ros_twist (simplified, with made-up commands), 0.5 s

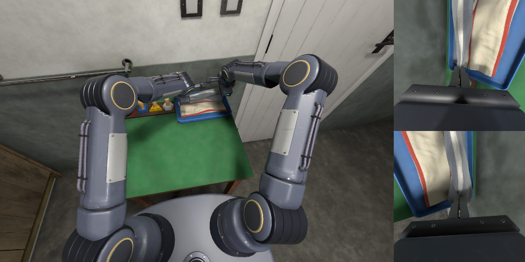R 674 -234 88, 44 1 -90, 90 2 44, 2. L 666 -34 88, 54 2 -84, -84 -3 -54, 2. Base. Camera 44 -12 699, 55 -8 -83, -15 -99 0

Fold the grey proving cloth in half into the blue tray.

right_twist: {linear: {x: -0.108, y: -0.003, z: -0.082}, angular: {x: 0.00, y: -0.03, z: 0.00}}
right_gripper: {position: 0.000}
left_twist: {linear: {x: -0.106, y: -0.003, z: -0.082}, angular: {x: -0.01, y: -0.04, z: 0.00}}
left_gripper: {position: 0.000}
cmd_vel: {linear: {x: 0.000, y: 0.000}, angular: {z: 0.000}}
